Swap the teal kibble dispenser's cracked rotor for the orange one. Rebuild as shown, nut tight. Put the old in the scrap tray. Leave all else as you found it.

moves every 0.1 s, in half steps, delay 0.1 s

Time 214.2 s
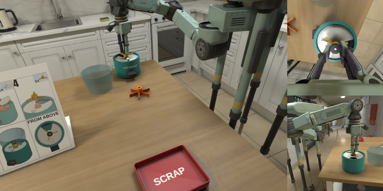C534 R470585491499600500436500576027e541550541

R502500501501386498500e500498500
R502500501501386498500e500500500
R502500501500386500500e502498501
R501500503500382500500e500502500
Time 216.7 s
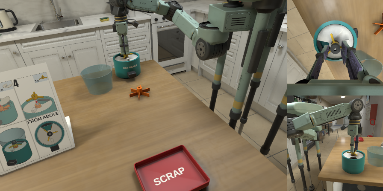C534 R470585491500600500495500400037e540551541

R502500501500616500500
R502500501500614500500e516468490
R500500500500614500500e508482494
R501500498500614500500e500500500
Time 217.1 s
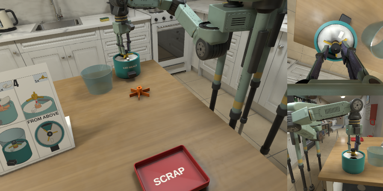C534 R470585491500600500422500437037e544542539

R501500498500616500500e503496499
R501500498500618500500e502500501
R500500500500616500500e503496499
R498500499500612500500e497504501
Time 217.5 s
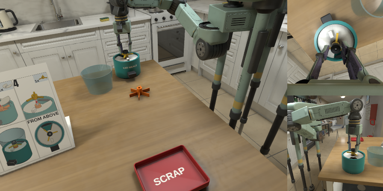C534 R470585491500600500401500516037e545541539

R498500499500614500500e497504501
R499500497500616500500e499502502
R500500500500616500500e497504501
R500500500502616501500e500500500
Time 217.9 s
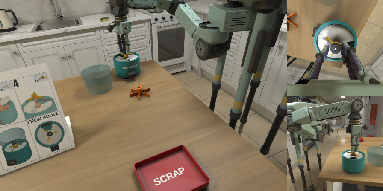C534 R470585491500600500446500584037e544542539

R500500500502614501500e497504501
R498500499500614500500e503494499
R498500499500614500500e500498500
R499500502500616500500e500500500
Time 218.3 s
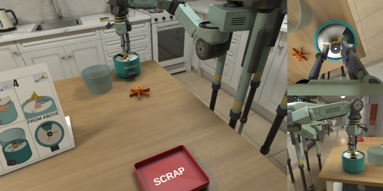C534 R470585491500600500526500597037e544542539

R500500500500614500500e500502500
R499500502500616500500e499506502
R499500502500614500500e501496498
R500500500500614500500e500498500
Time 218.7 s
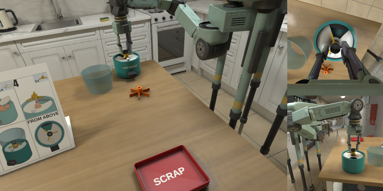C534 R470585491500600500589500547037e544542539

R500500500502592501500e500500500
R500500500500546500500
R500500500500512500500
hold
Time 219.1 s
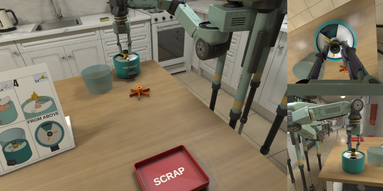C534 R470585491500600500600500496037e544542539

R500500500500500500484
hold
hold
hold
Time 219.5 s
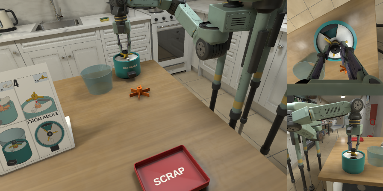C534 R470585491500600500600500496029e544542539

hold
hold
hold
R498500499500498500490
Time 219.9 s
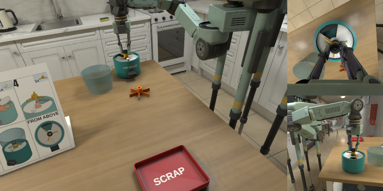C534 R470585491500600500600500496028e544542539

R498500499500474500500
R498500499500430500500
R498500499500398500500
R498500499500388500500
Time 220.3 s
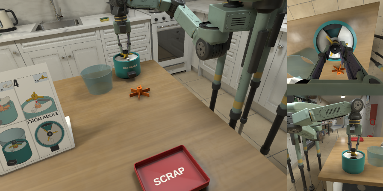C534 R470585491500600500596500528028e543544540

R499498497500384500500e487526506
R501498498500382500500e492516504
R501500498500382500500e500500500
R501500498500382500500e500502500
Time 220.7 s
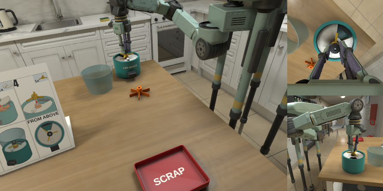C534 R470585491500600500544500590028e540550541

R501500498500386500500e502500501
R501500498500384500500e497506501
R501500498500384500500e502498501
R503500499500384500500e499506502
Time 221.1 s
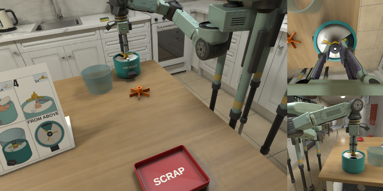C534 R470585491500600500462500593028e540550541

R503500499500386500500e503496499
R503500499500384500500e500502500
R503500499500386500500e502498501
R503500499500384500500e497504501
